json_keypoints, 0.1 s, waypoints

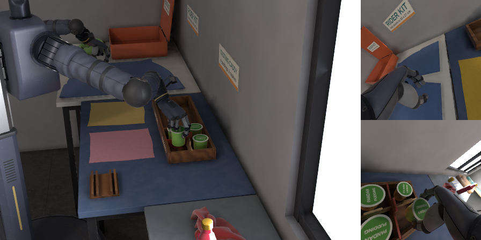R 425 -426 104, 1 -5 -100, 19 -98 6, 48, tips 15 14 124, 24 77 125, 7 77 125, -10 43 56, -22 41 51. L 518 279 172, 0 0 -100, -100 0 0, 22, tips 15 -28 124, 24 -66 125, 7 -65 125, -10 -40 66, -22 -39 59. Base. Camera -604 -1697 960, 57 69 -44, 77 -64 -1
{"right": {"points": [423.4, -419.5, 223.6, 418.2, -392.7, 101.9, 430.8, -459.3, 105.6], "thumb": [15.2, 14.4, 124.2], "index": [23.9, 77.0, 125.1], "middle": [6.5, 77.4, 124.9], "ring": [-10.4, 43.0, 55.6], "little": [-22.1, 41.5, 50.7]}, "left": {"points": [517.6, 279.9, 292.3, 496.9, 279.3, 172.2, 538.9, 279.4, 172.4], "thumb": [15.3, -28.5, 124.2], "index": [23.9, -65.6, 125.3], "middle": [6.9, -65.4, 125.1], "ring": [-9.7, -40.4, 65.7], "little": [-21.6, -39.4, 59.5]}, "base": [0.0, 0.0, 0.000]}

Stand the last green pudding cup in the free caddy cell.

{"right": {"points": [423.7, -420.0, 219.6, 419.5, -399.9, 98.4, 429.5, -452.1, 101.1], "thumb": [16.1, 29.3, 122.2], "index": [22.8, 68.7, 124.1], "middle": [6.4, 70.0, 123.1], "ring": [-10.6, 43.3, 55.5], "little": [-21.7, 41.5, 50.6]}, "left": {"points": [518.2, 279.5, 292.3, 497.0, 279.4, 172.3, 539.2, 279.7, 172.3], "middle": [6.8, -65.4, 125.1], "ring": [-9.7, -40.5, 64.0], "little": [-21.3, -39.5, 59.0]}, "base": [0.1, 0.0, 0.000]}
